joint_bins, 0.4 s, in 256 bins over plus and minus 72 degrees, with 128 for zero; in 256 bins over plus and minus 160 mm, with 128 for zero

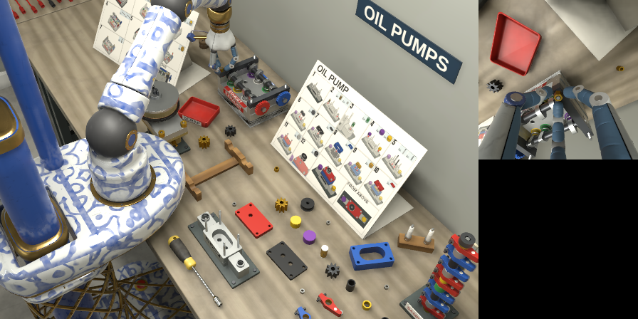R joints -31 57 4 67 -4 56 10, 551 325 116, 0 -1 -100, 90 44 0, 21, tips 0 -19 147, 16 9 146, -16 9 147. Torso joints 583. Base. Camera -187 -869 1236, 38 55 -74, 83 -56 1

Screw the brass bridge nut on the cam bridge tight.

134 128 140 128 116 129 79 36 128 129 128 128 128 128 128 128 128 128 128 128 128
